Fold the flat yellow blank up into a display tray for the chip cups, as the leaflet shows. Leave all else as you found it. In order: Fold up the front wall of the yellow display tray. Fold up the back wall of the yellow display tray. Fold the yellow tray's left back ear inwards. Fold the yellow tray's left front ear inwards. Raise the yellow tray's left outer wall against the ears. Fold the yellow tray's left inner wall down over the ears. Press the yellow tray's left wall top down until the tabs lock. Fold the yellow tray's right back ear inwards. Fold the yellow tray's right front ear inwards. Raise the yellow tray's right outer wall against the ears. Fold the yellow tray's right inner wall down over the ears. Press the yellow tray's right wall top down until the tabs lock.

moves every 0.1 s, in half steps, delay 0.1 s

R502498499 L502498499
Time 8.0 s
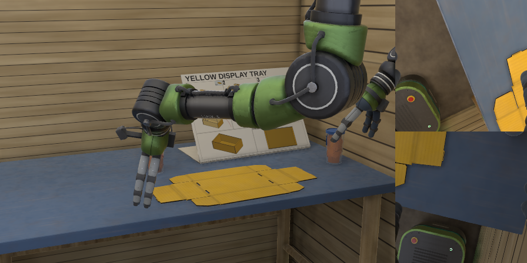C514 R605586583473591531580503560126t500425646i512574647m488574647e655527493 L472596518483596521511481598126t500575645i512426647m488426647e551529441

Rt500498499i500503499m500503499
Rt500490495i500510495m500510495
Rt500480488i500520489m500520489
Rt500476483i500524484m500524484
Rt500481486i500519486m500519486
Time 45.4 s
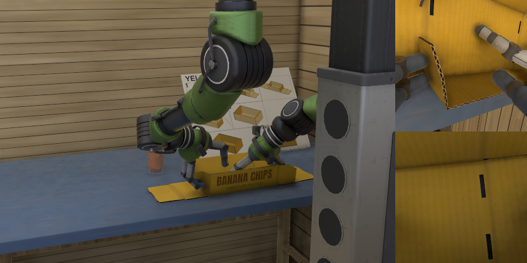C514 R539618591483584551593497536126t500411637i512582642m488588638e620525521 L511607566538581544578446531067t500542642i512459643m488457643e518525478

L541504518
hold
L507502502m500504500
hold
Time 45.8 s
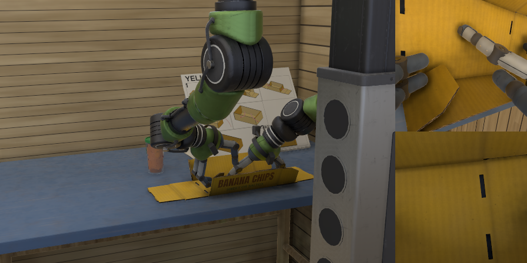C514 R540618591483584551593497536126t500411637i512582642m488588638e620525521 L516607568538581545578446531067t500542642i512459643m488457643e518524477

hold
Lm500503500
hold
L476496502t500495493i500505493m500509488
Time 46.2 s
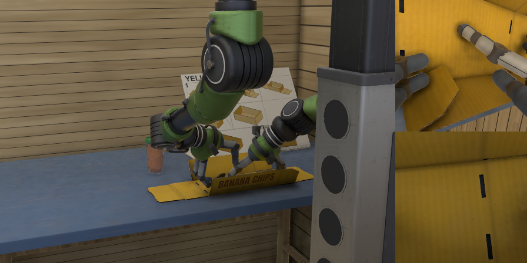C514 R540618591483584551593497536126t500411637i512582642m488588638e620525521 L516607568538581545578446531066t500542642i512459643m488459643e518524476

L433486503500498500500m500510487
L397480504498500504500t500495493i500504493m500504493
L383484500489502512500t500496493i500504493m500502496
L388494493477506519500t500496496i500503497m500499500
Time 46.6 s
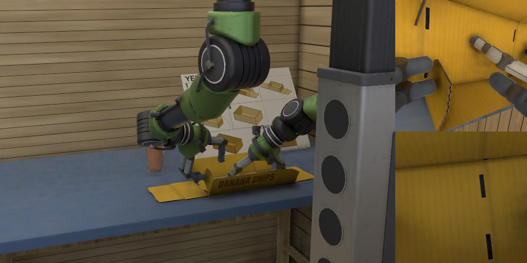C514 R540618591483584551593497536126t500411637i512582642m488588638e620525521 L505605568538581545579446531053t500536634i512465635m488468632e517525479

L396506490469510525500t500495499i500504500m500505498
L402520487463510528500t500498498i500502498m500501499
L406536486462510529500t500495498i500504498m500503499
L409550484459508529500t500491496i500507497m500506498
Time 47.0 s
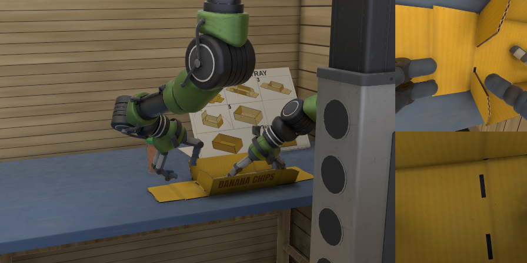C514 R540618591483584551593497536126t500411637i512582642m488587638e620525521 L486607565526593526587466535044t500531630i512470631m488470630e509524488

L411560483458508527500t500501499i500499499m500499500
L429560486467506522500
L461554493479504515500t500506501
L490540500
